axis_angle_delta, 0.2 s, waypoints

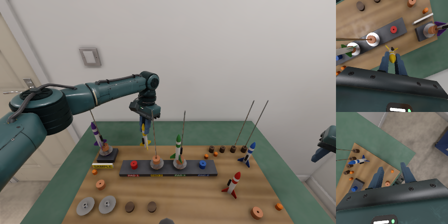R 347 -467 232, 18 -18 -97, -71 -71 0, 47. L 546 95 186, -19 14 -97, 61 79 0, 16. Base. Head 0 35. Camera 117 -1 577, 82 -1 -57, -1 -100 0

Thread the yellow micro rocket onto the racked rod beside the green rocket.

right position: 0.0 0.0 0.0
left position: -0.4 0.0 3.1; rotation: 0.00 0.00 1.00 18.0; gripper: 1.4
base: 0.0 0.0 0.0
